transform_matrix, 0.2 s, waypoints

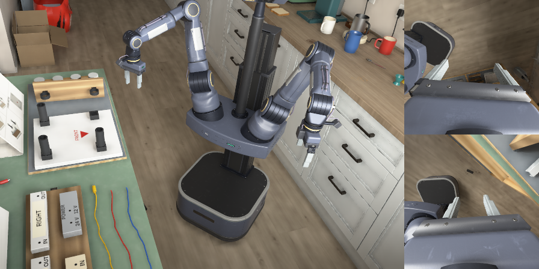R 292 -441 911, 0 0 -100, 4 -100 0, 56. L 355 416 972, 0 0 -100, 87 50 0, 110. Base. Camera 1496 555 1879, -70 -35 -63, -51 86 9
right matrix: 0.999 0.040 0.004 0.292 0.040 -0.999 -0.004 -0.441 0.004 0.004 -1.000 0.911; gripper: 0.056
left matrix: -0.498 0.867 0.001 0.355 0.867 0.498 -0.003 0.416 -0.004 -0.001 -1.000 0.972; gripper: 0.110
base: 0.000 0.000 0.000

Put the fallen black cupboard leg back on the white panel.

right matrix: 0.937 0.348 0.000 0.319 0.348 -0.937 0.000 -0.389 0.000 0.000 -1.000 0.901
left matrix: -0.498 0.867 0.002 0.355 0.867 0.498 -0.003 0.416 -0.003 0.000 -1.000 0.972
